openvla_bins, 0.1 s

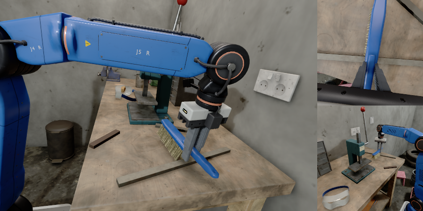R 93 146 477, -18 89 42, 89 -3 45, 22. Camera 321, 13 -94 -32

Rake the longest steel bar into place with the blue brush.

131 131 120 127 136 130 0
